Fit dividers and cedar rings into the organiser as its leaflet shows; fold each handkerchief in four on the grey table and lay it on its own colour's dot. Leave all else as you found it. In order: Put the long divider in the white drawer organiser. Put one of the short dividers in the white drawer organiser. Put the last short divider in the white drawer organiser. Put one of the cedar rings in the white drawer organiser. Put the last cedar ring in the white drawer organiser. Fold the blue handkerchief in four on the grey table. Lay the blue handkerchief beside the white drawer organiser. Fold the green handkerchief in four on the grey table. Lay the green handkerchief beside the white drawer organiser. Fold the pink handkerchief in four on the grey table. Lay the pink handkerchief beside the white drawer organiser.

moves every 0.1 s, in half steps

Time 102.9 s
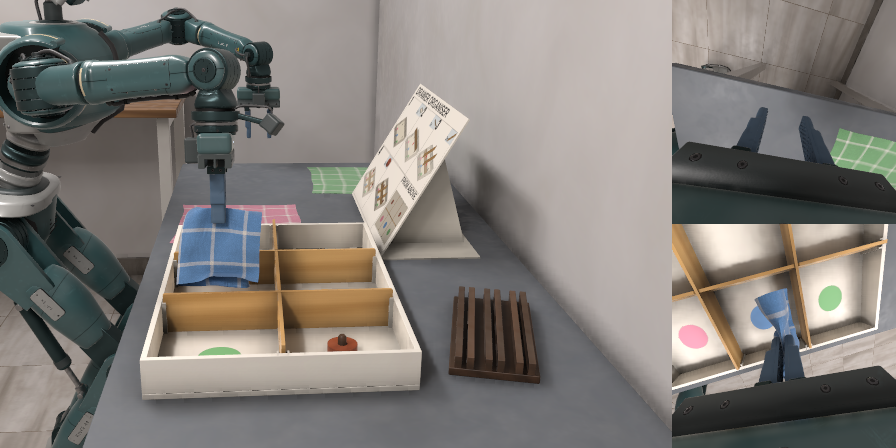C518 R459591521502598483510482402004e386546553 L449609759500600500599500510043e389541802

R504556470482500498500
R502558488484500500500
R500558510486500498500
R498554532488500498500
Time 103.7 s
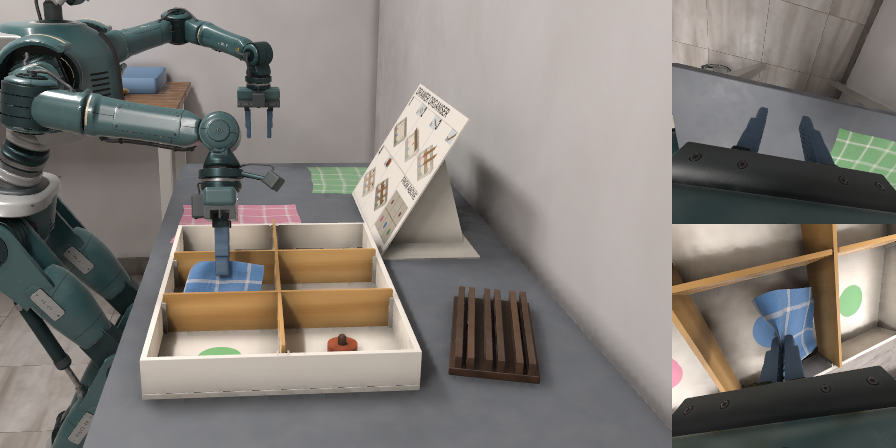C518 R458614529504593464510464407004e382552550 L449609759500600501599500510043e389541802

R496544542494500500500e504498504
R498540532494500498500
R498532518
R498520508498500500500
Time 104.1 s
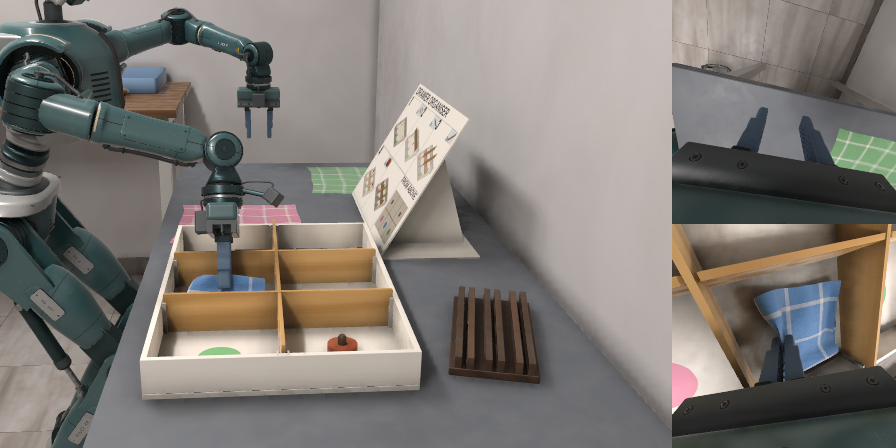C518 R457623536505591460509459409004e383552551 L449609759500600500599500510043e389541802

hold
hold
R500500500
R500500500500500500516
R500496500
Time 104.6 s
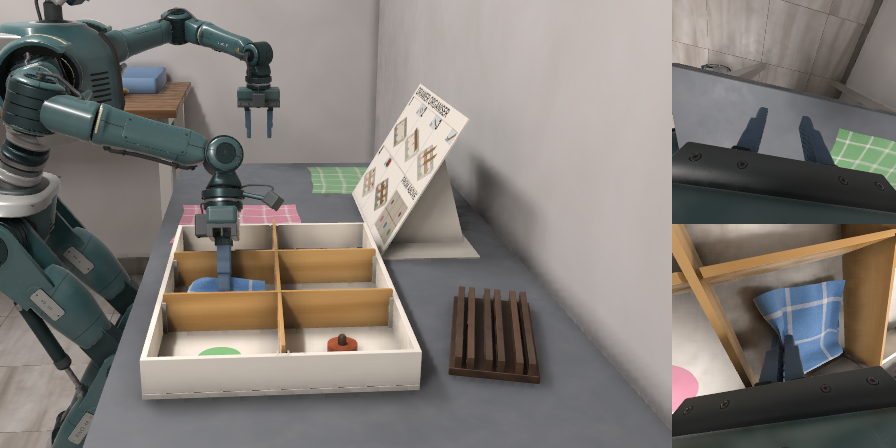C518 R457624536504591459509459409008e383552551 L449609759500600501599500510043e389541802

R500492500
R500490502
R500488504
R498476510
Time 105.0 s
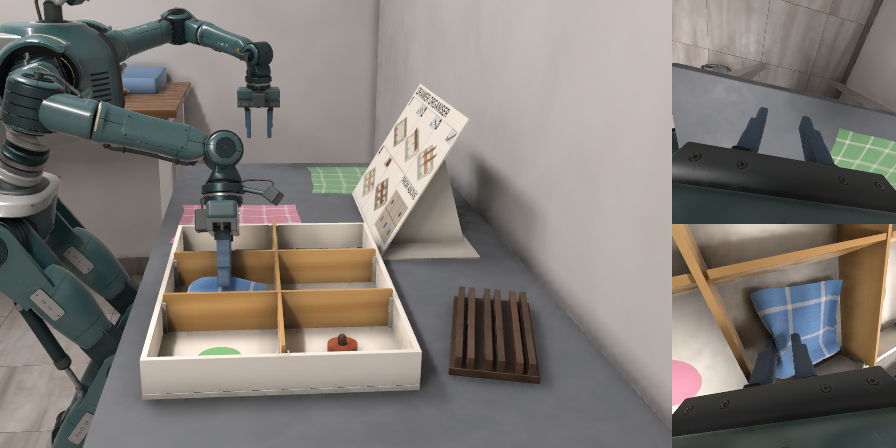C518 R457621537504591459509459409020e383552551 L449609759500600501599500510043e389541802

R498462518
R496446524
R496436528
R498436528
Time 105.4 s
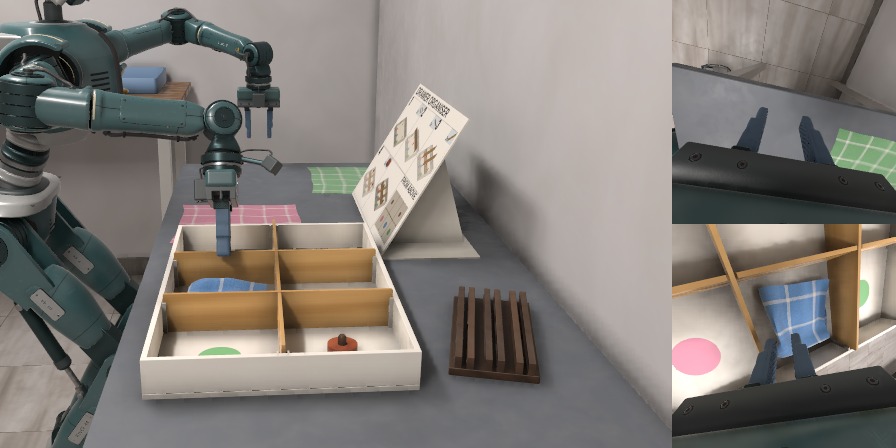C518 R457609543505591459509459409020e381551550 L449609759500600501599500510043e389541802

R498448524
R498472514
R500492504
hold
hold
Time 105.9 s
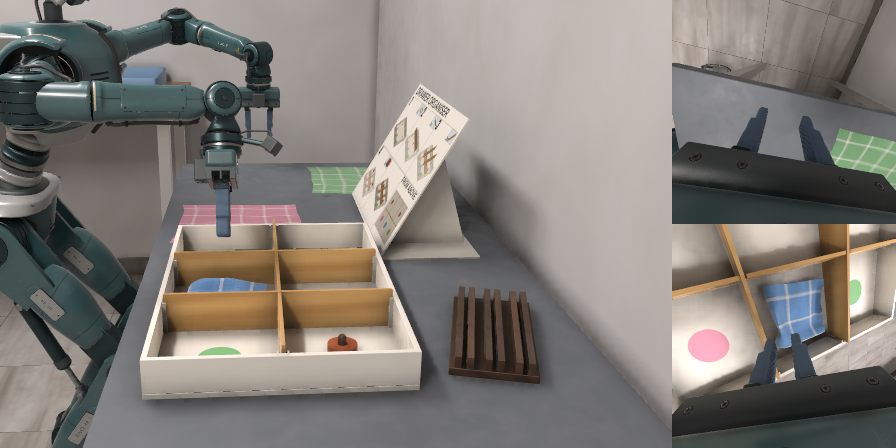C518 R456603545505591459509459409020e381550550 L449609759500600501599500510043e389541802

R506500522502494502523 L504500500
R512500546504486502500 L510502498
R517500574506476504500 L514502496498500500500
R523500596508470504500 L516502496
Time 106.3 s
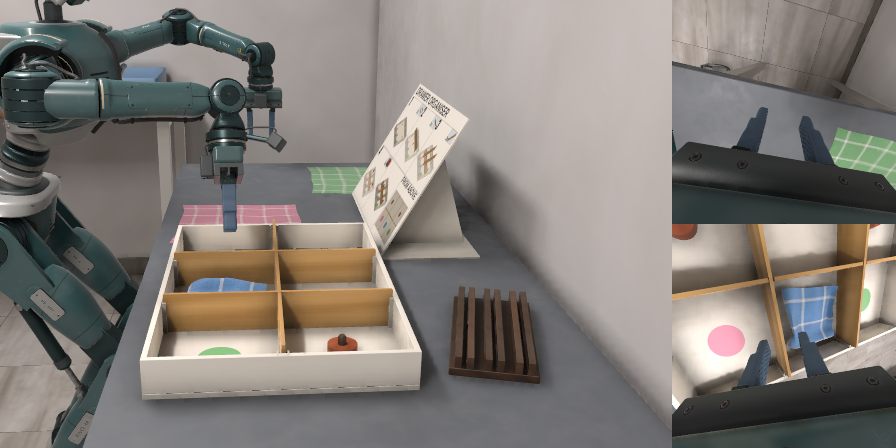C518 R458603554507592462519461410042e384549551 L451609759500600500599500510043e390541801

R527500614508466504500 L520504494498502500500
R529500620508464506500e552472526 L524504494496502498500
R531500626510464506500 L526504494
R529498626510464506500 L528506494496500500500
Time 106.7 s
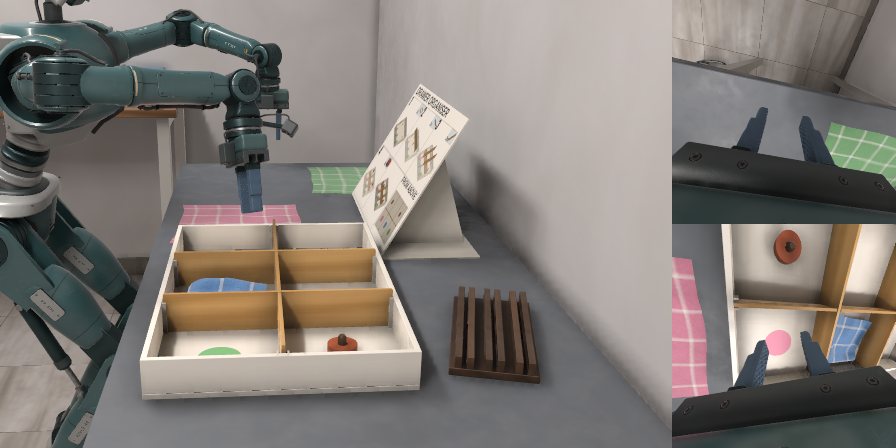C518 R465603581512595471544468416043e395544557 L456610758501600498600499510043e393542799

R527500624510462506500 L532506492496500500500
R529500626510462506500 L534506492496500498500
R529500626512462506500 L534506492496502498500
R527500624512464506500e560488556 L534504492
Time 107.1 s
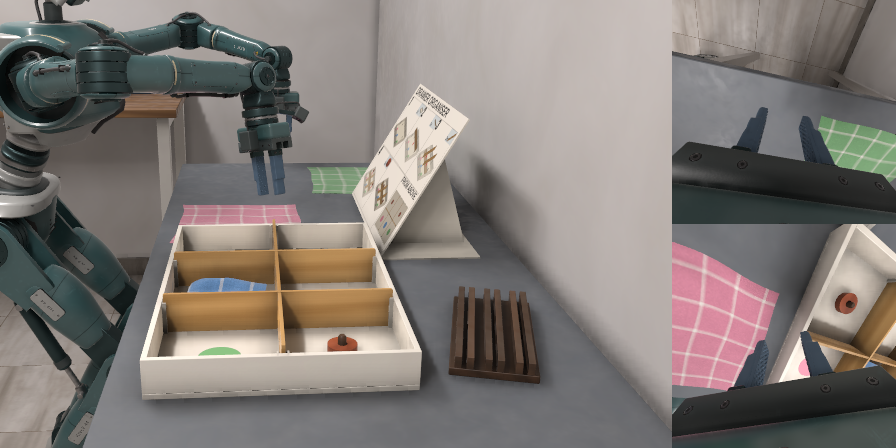C518 R471603608514597482568477431043e409541567 L463611756501600495600499509043e398544795

R527500624510464504500e560488564 L534504492498500498500
R527498624510462504500e558490570 L534506492496500498500
R525500624510462506500 L534506492496502498500
R527498624510464506500 L534506492496502498500
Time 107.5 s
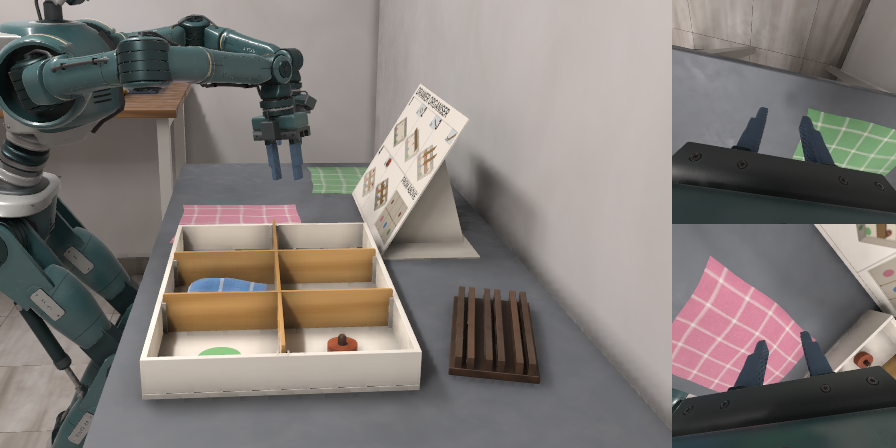C518 R477603636513599493586485451043e422539583 L471612754502600492600499508043e403545791

R527500624510464504500 L532506492496500498500
R525498626510462504500 L532506492496500500500
R525500624510462506500 L530506494496502500500
R525500622510462506500 L528504494
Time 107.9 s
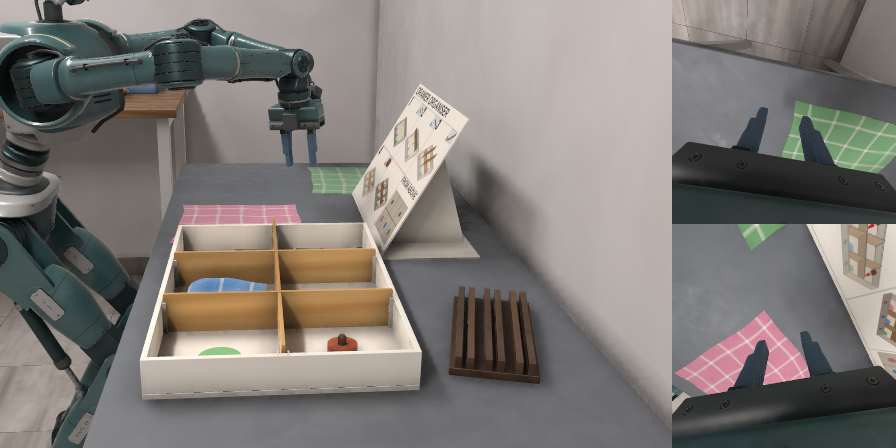C518 R483603664509600503597492477043e431542603 L478613753502599489600499507043e407547786

R525504622512460504500 L524504494498500498500
R523512618512460504500 L520502494498500498500
R519532598508470504500 L518502496498500498500
R515550572504482502500 L516502498
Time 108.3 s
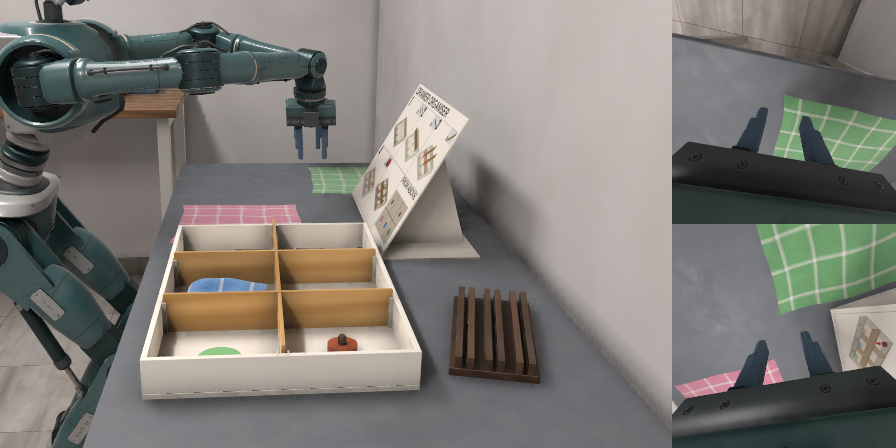C518 R487607689502599513600497504043e435548627 L483614752503599488600498507043e410549782

R510552536502492500500 L512502498498500500500
R506544510 L508502496
R504524500
hold
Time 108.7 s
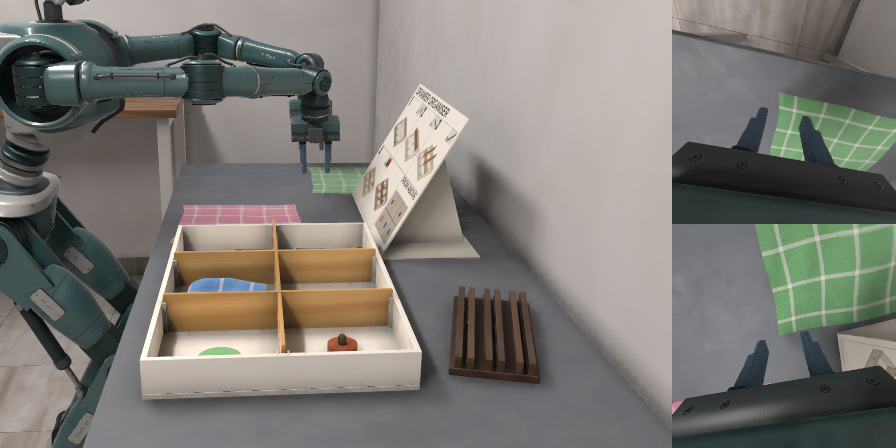C518 R489616694501599514600498508043e435554634 L485614751503599487600498507043e412550781

hold
hold
hold
hold
R500514502 L500514500
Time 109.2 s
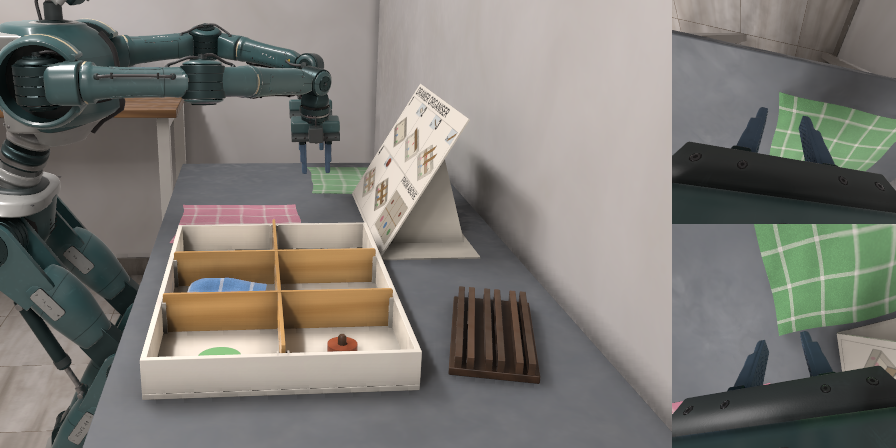C518 R489616694502599514600497507043e435554634 L485615751504599487600497507043e412550781

R500530506 L498532500
R500542510 L498544498
R498542510 L498544496
R500534506 L500536496
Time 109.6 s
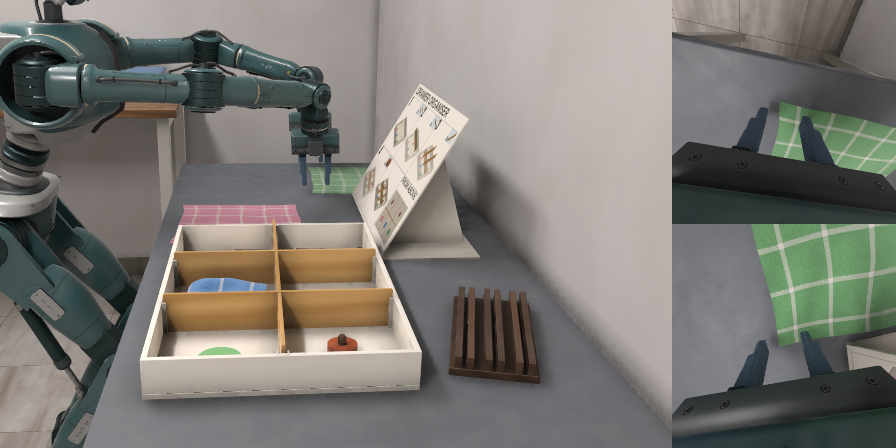C518 R488624696501599514600498507043e435558636 L484624750503599487600498507043e412554780

R500526502 L500526496
R500518502 L502518498
R500514504 L502512498
L500506500
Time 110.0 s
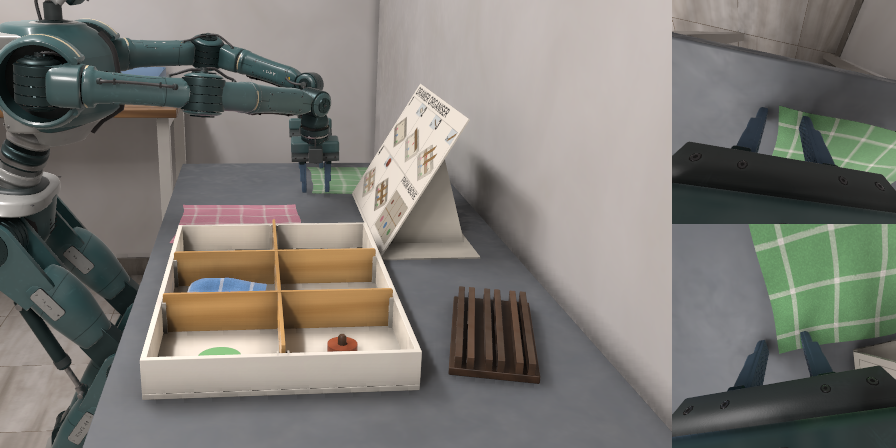C518 R488628696502599514600497507043e434561638 L485627750504599487600497507043e413556779

hold
hold
R502504500 L498506500
R502506500 L498508500
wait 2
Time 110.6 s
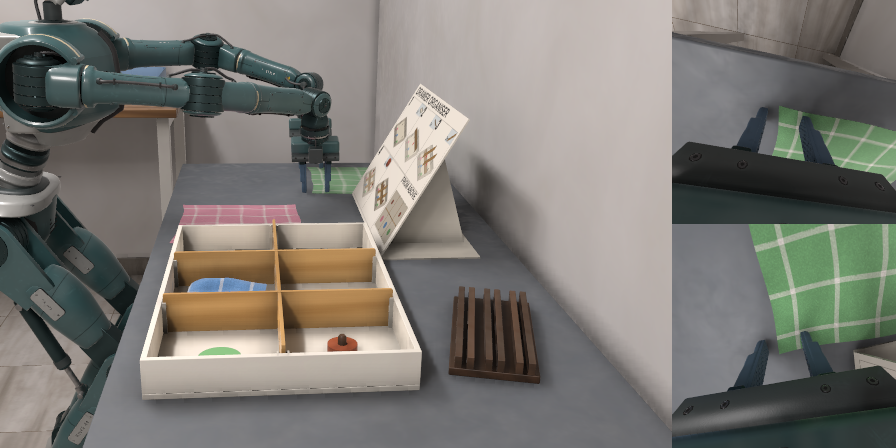C518 R488628696501599514600498507043e434561638 L485627750504599487600497507042e413556779

R502506500500500498460 L498508500500500500460
R502506500500500498460 L498508500500500500460
R502506500500500498460 L500508500500500500460
R504506500500500498466 L502508500498500500466
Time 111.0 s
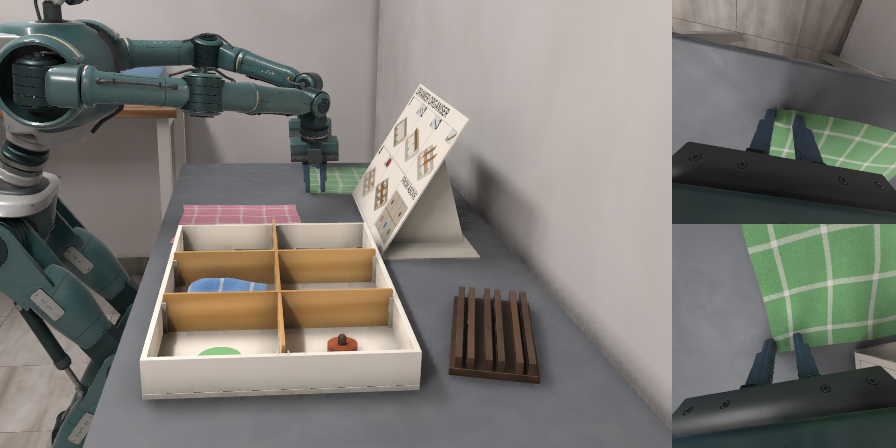C518 R488628697502599514600497508020e434561638 L485627750505599487600496507020e413556779

hold
L496508502500500502500
hold
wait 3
R500506498
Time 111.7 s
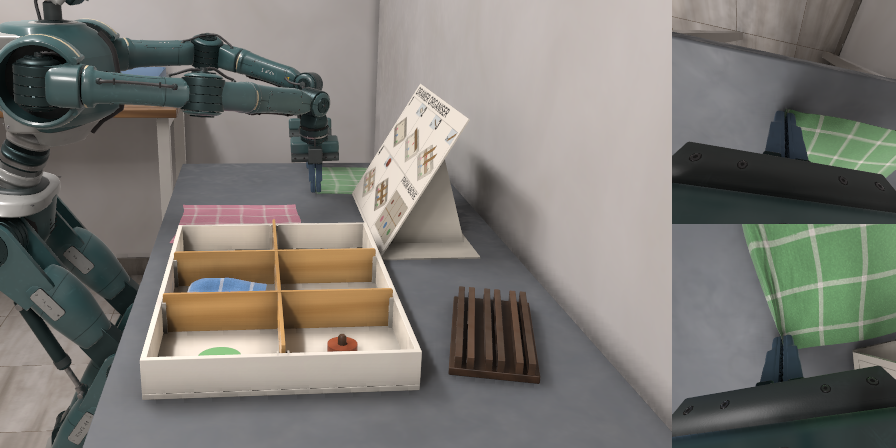C518 R489628697503599514600496508002e434561637 L485627750505599486600496507002e412556780

hold
R500506500500500502500
R500506500
hold
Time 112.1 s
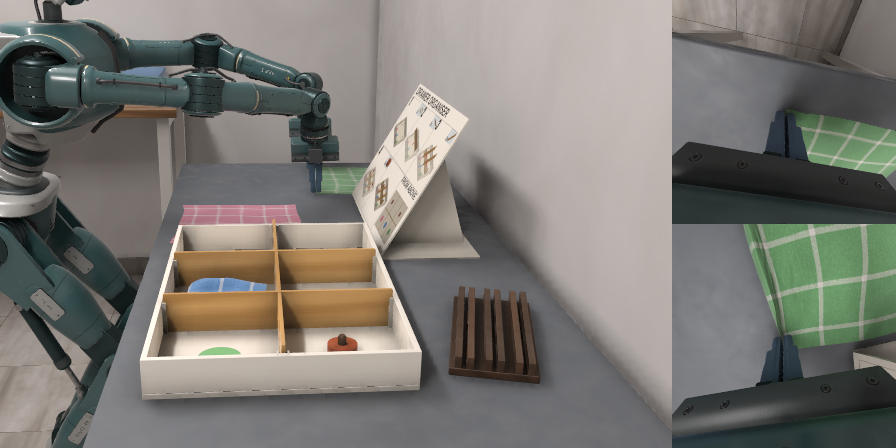C518 R489628697502599514600497508002e434561638 L485627750505599486600496507002e412556780

hold
R486500496 L482502498
R468494492 L464496494
R448488488 L446488488
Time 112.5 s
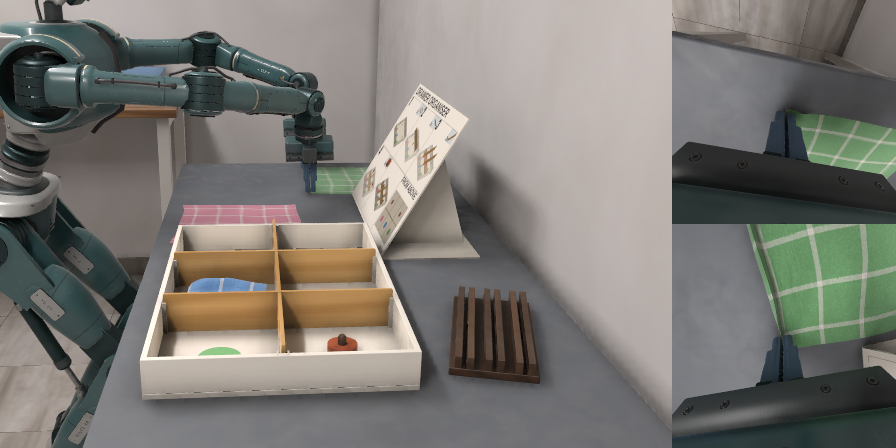C518 R484627695502599514600497508002e435560633 L479626749504599487600497507002e410555783

R432486484e504470432 L432484484e462468546
R422490481 L422488481
R418498481 L418496481
R418502481500498502500 L418500481
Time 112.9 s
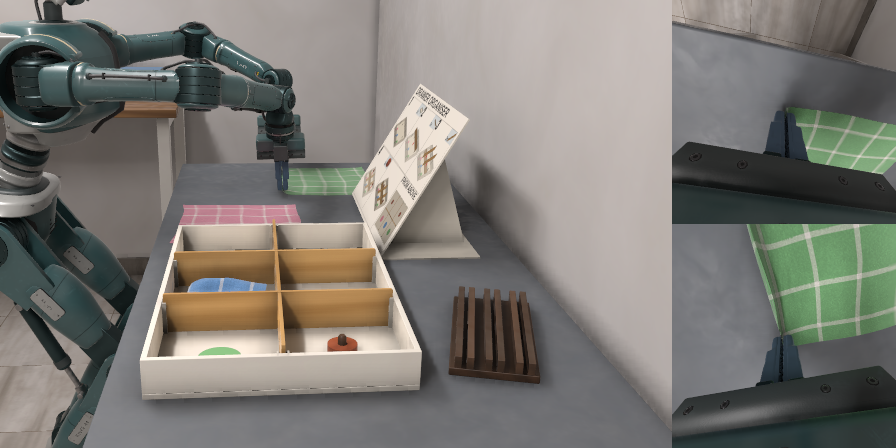C518 R467626691502599514600497508002e435554618 L462624745504599487600497508002e402550793

R420500481 L418500481500498500500
R418500481 L416500481
R418502481 L416502481
R418502481500498500500 L418500481e468494524
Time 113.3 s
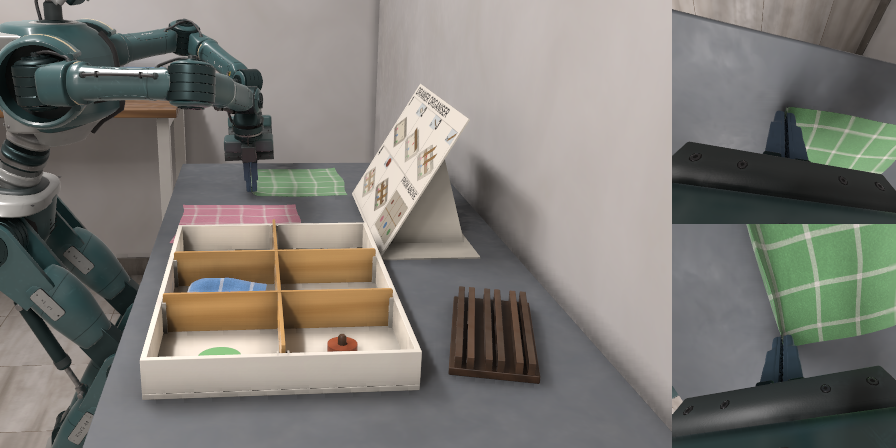C518 R449626687502599514600497508002e434552609 L444624741505599487600496508002e393548800

R418502481 L418500481e470492520
R418502481 L416500479500498502500e470496520
R420502481 L418500481e470500520
R426500483500498502500 L424500483e476500514
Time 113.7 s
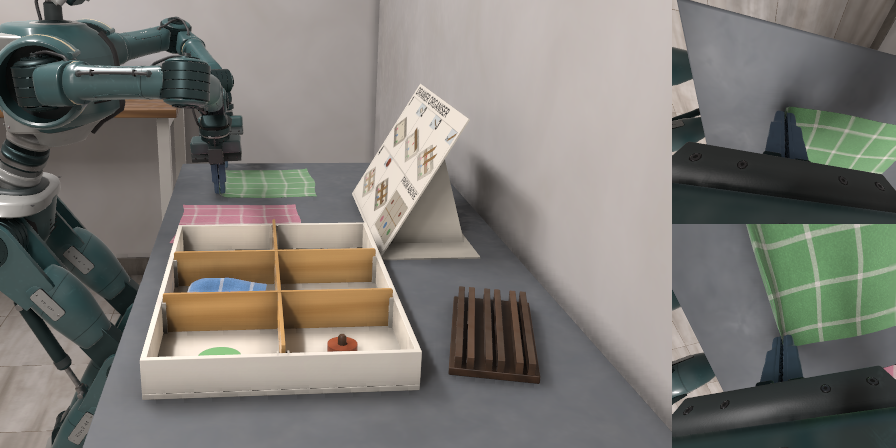C518 R431625683502599515600496509002e432550603 L426624737504599487600497509002e386547805

R432500486e498490494 L432502484e478502514
R446502488 L446502486e486502510
R466502492 L464500492
R482502496 L482500496
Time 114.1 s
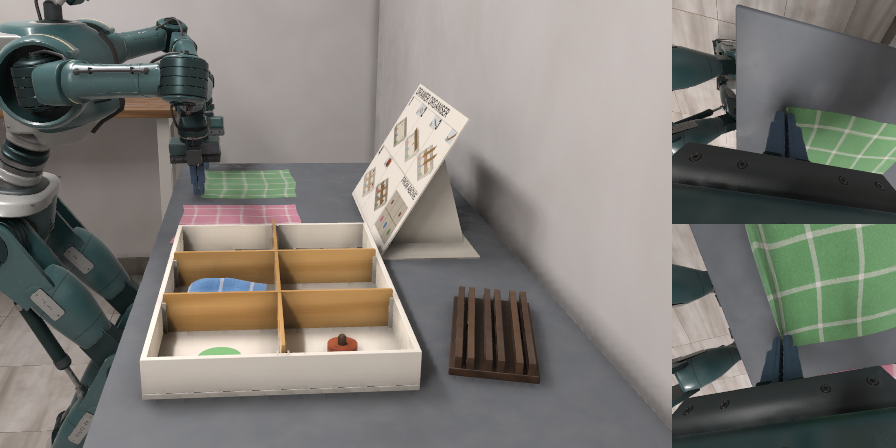C518 R421626681501599515599497510002e432549602 L415624734504599487600497509002e383548807

L494500498498498500500
hold
L502500500500500500500
hold
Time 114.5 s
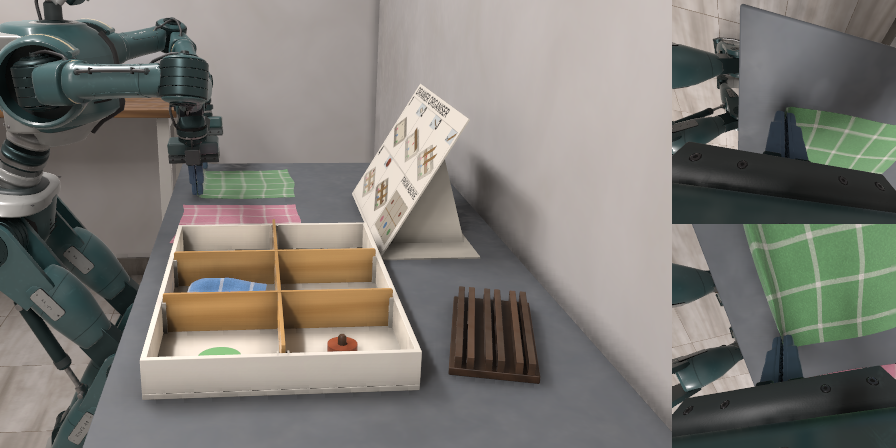C518 R420626681501599514599497510002e432549602 L415624734504599487599497510002e382548807

L500500500
R502498500 L502498500
R516486502500500502500 L514488502500500504500
R532474502500500506500 L532476502500500506500
R546462502498500510500 L546464504500500510500
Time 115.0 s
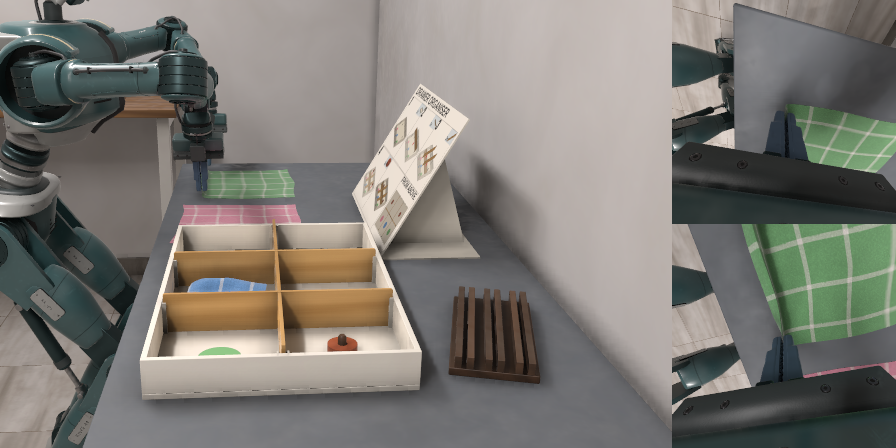C518 R424623681499599514600499510002e432547601 L418621734502599487599499510002e384547806

R556456504498500512500 L556456504500500512500
R560452504500500512500 L562452504500500512500
R562452504500500514500 L562454504500500514500
R566458504500500516500 L566460504498500516500
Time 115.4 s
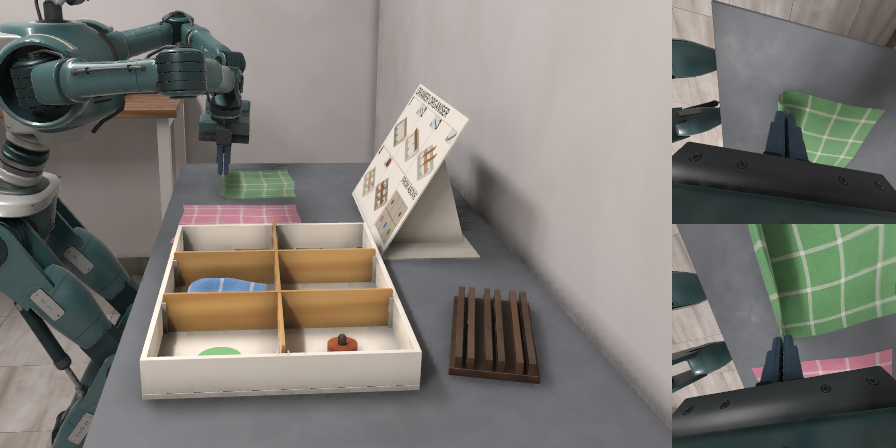C518 R437612682490599514599509510002e431545601 L431611735492599486599509510002e391543801

R568472506498500516500 L570472504498500518500e546484460
R570494504498500518500 L570494504500500520500e552494454
R568512504498500518500 L568512502500500518500
R564526504500500516500 L562528502500500516500
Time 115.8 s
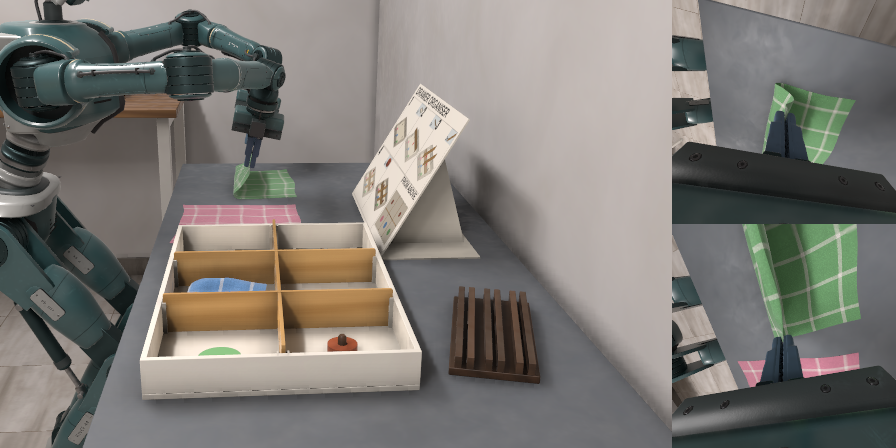C518 R452610683476596512597523510002e434548609 L447609736478596485597524509002e402542791

R558534504500500512500 L558534504500500512500
R554538504498500510500 L554538504500500510500
R548540504498502510500 L550538504500500510500
R542536502 L540536504500498508500
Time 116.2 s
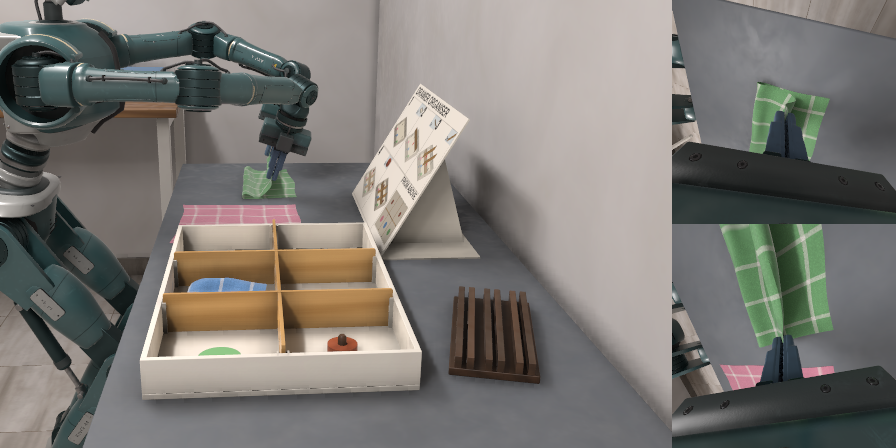C518 R464618684467594512594532509002e435556620 L459617737469594485594533509002e412549780

R536532500500500502500 L532532502500498504500
R528526502 L526526502
R522524502 L522524502
R512514500 L514514502
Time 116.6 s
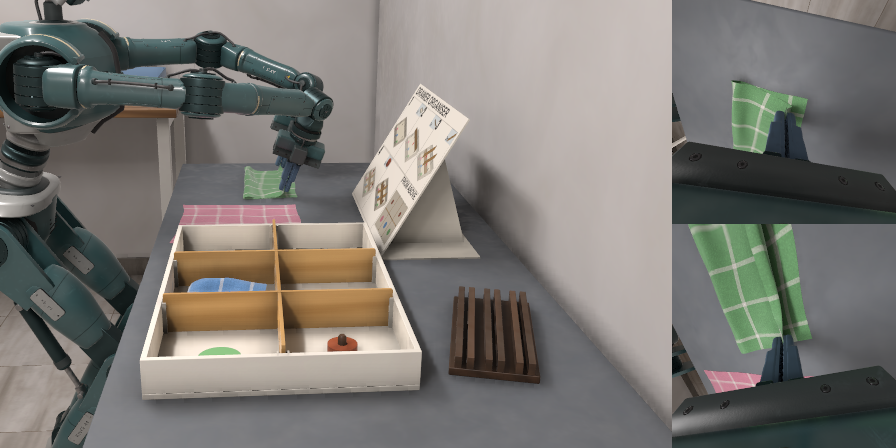C518 R471624685466593512594533509002e435560628 L465623737467593484593535510002e416554774

hold
R500500500
hold
R500498500500500502540 L500498500500500500540
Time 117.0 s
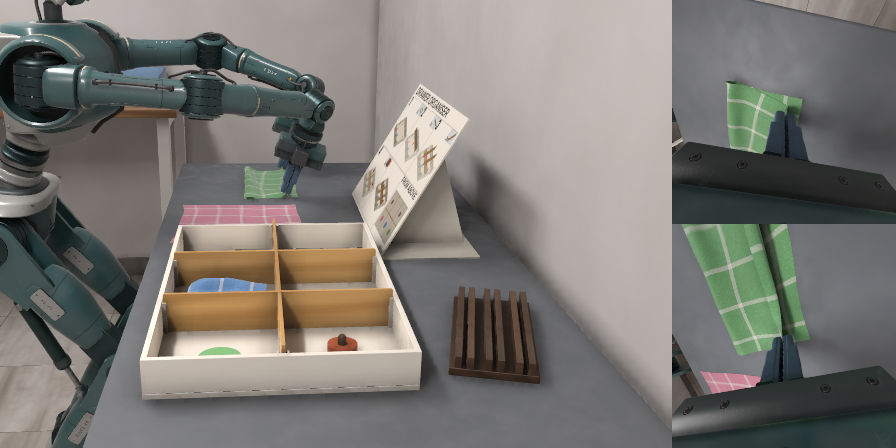C518 R471625684466593512594533509002e435560628 L465624737467593484593534510002e416554773

R500494500500500502540 L500494500500500500540
R500488500500500500540 L500486500500500500540
R504480498500500500540 L504476502500500500537
R508472496 L508468504500502500500
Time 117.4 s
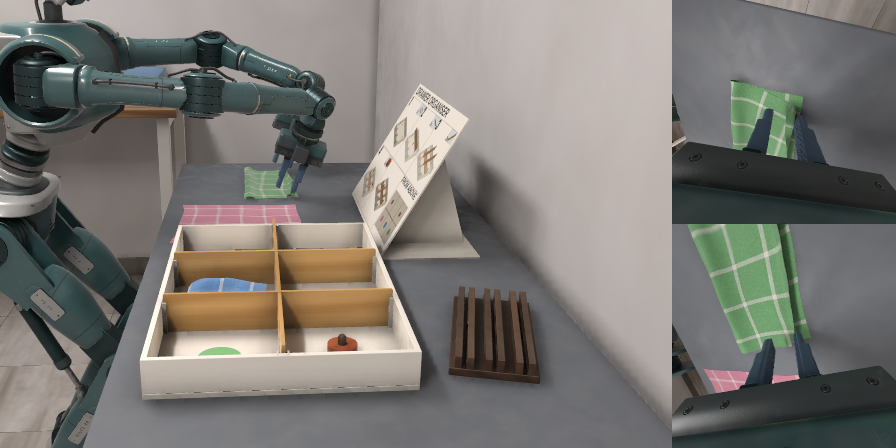C518 R471622684465593512594534509030e435559628 L466621738467593484593534510033e416553774

R510458490498504496500 L508462506498512498500
R510446482494510492500 L502462508498526494500
R504452472490526484500 L496474508496542488500
R494464462484538474500 L492490506494554486500
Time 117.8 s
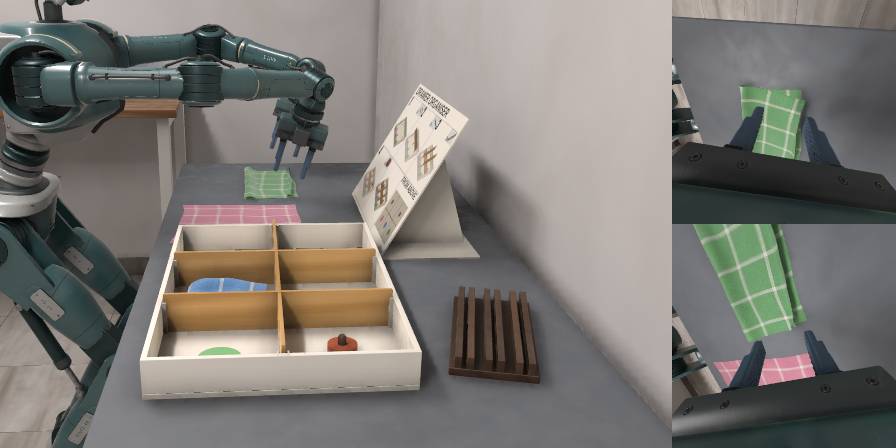C518 R473613681473596511596527499052e435552622 L466613739470595489595529491052e415549775

R486470454482544470500e487440418 L488498504494560486500
R484472452482546472500 L486498504494560484500e486482522
R482476446484548478500 L486498504492560484500
R480480440488552484500 L486500504492560484500
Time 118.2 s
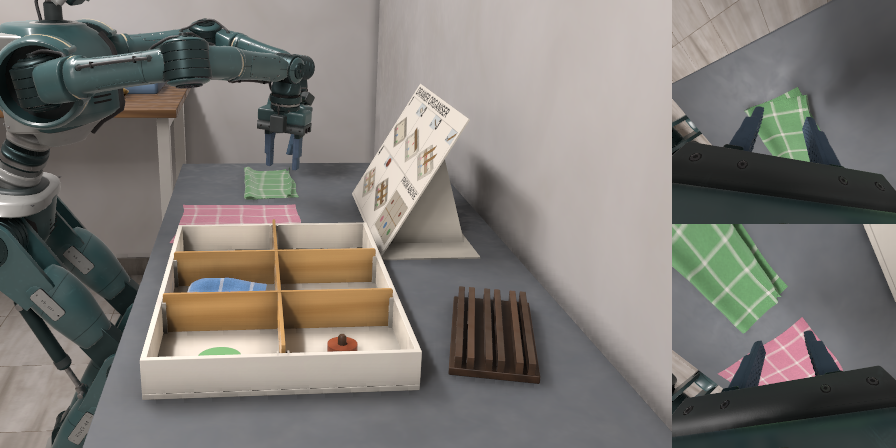C518 R470606670497600503593504463052e432540606 L463613740478597496583517448052e412546780

R478488432494556492500 L486502502494558484500
R477494424498558498500 L484500502494558484500
R477496420500558502500 L484500502494560486500
R477498420500558502500 L486500502494560486500
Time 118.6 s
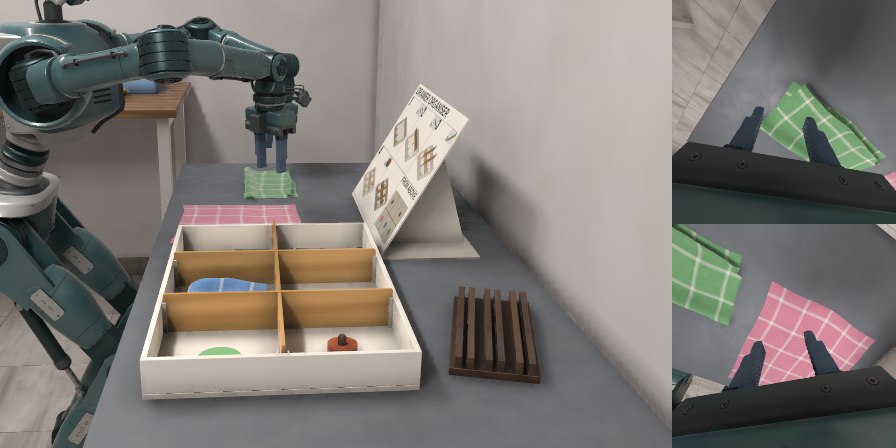C518 R465604653501600500569500427052e425537590 L460613740489599499553505415052e407546786

R479498422500558502500 L486500500494558486500
R479498422500558500500 L486500500494554486500
R479498422500556500500e454498440 L490500500494542490500
R478498430500550500500e456494450 L492500500496528494500
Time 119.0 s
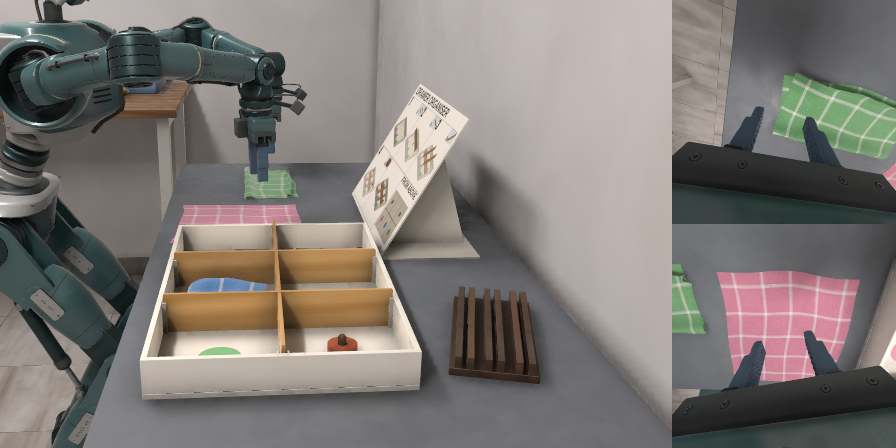C518 R460604636501600500531500405052e416537576 L457613741499600497516497401052e402547792

R484498446500538502500 L496500500498514496500
R490498462500526502500
R496500482500514500500
hold
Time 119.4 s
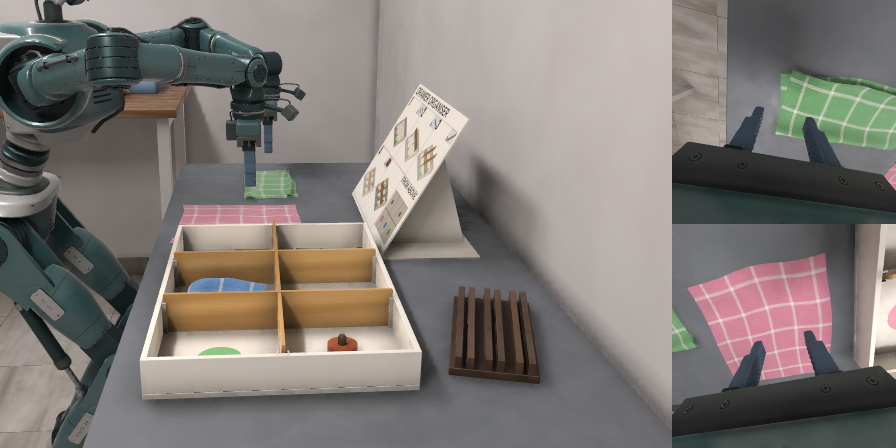C518 R457604627501600500510500400052e410537570 L457613740501600496510496401052e401547793

R500500500
hold
L502504500
L506520498
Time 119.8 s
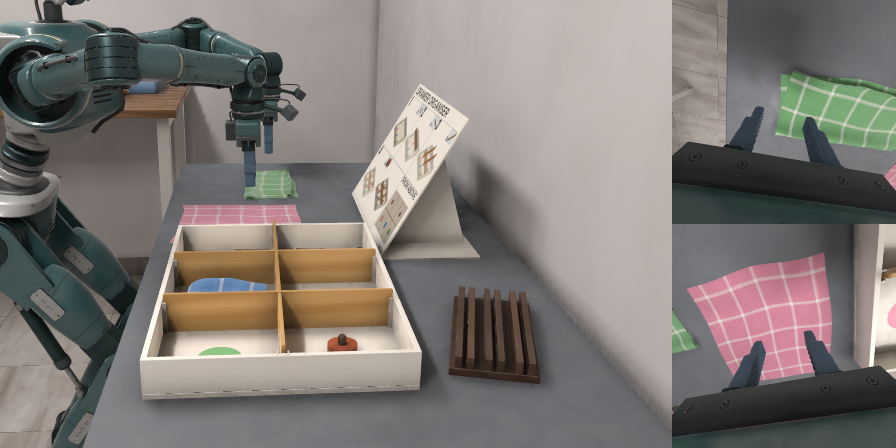C518 R457604627501600500510500400052e410537570 L457614740501600496510496401052e402547793

L510538496500498500500
L512548496
L508550496e512514488
L504540498e508510492
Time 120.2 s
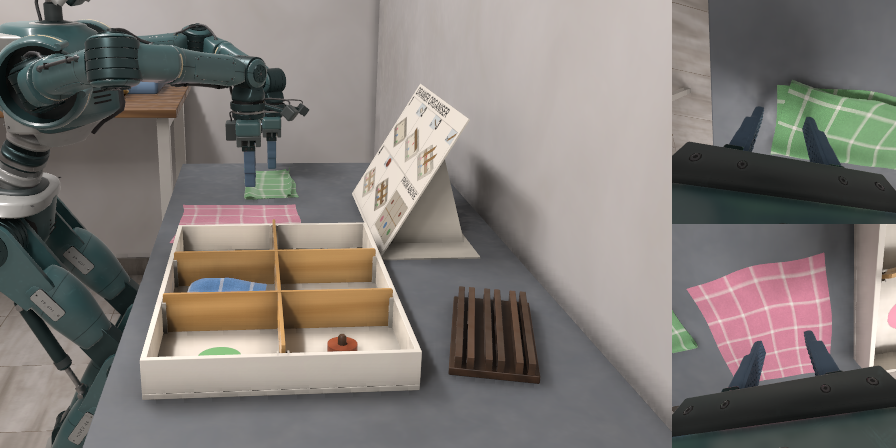C518 R457604627501600500510500400052e410537570 L459624740500600496511496401052e404550790

L502526498
L500518498
L500514500
L500508500
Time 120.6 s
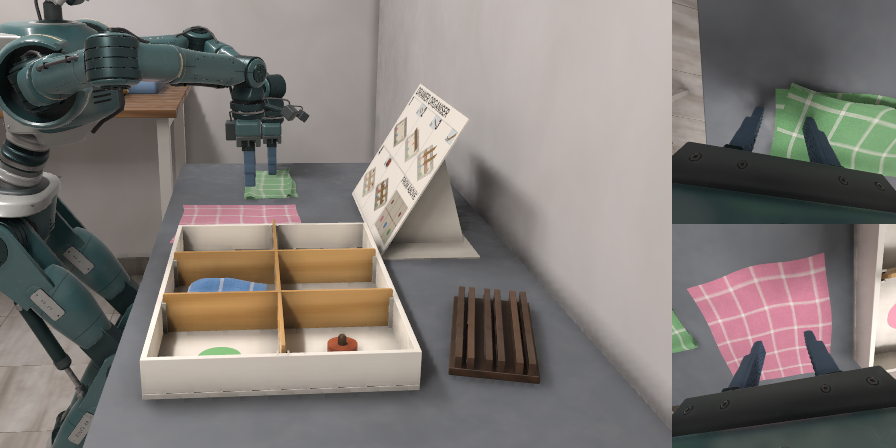C518 R457604627501600500510500400052e410537570 L459627739501600496511496401052e405552790

L500508500
hold
hold
L502508492498498500460
L502508482498498500460
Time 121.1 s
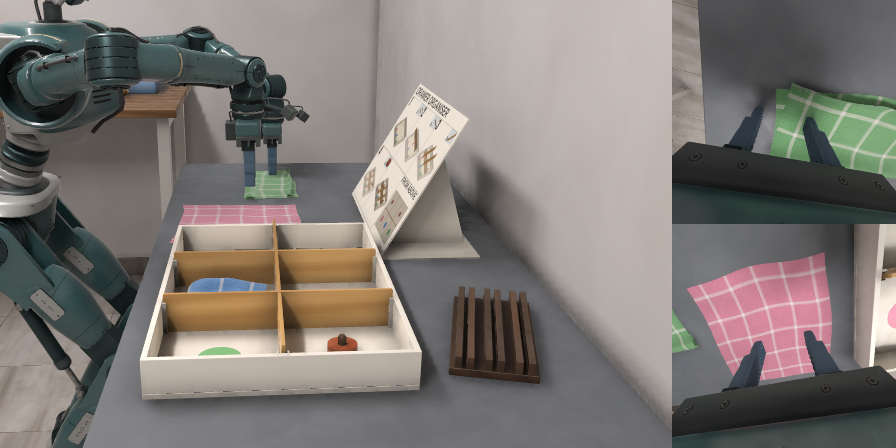C518 R457604627501600500510500400052e410537570 L459627739501600497512497401053e405552789

L502508474498500500460
L502508474
L500508484
L498508492498500500460
